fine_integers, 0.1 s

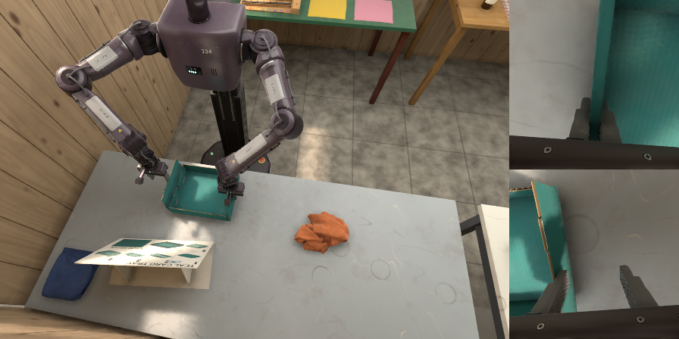R 450 -187 124, 0 0 -100, 0 -100 0, 62. L 448 141 27, 0 2 -100, 0 -100 -2, 9. Base. Camera 924 356 1231, -46 -10 -88, -17 99 -3
45019,-18654,12372,31381,28,-67,6240,44826,14138,2657,-31245,-20,-23,873,0,0,0

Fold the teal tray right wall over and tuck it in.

44981,-17601,12483,31385,24,-70,6261,44839,14161,2624,-31117,-15,-28,2,-7,0,0
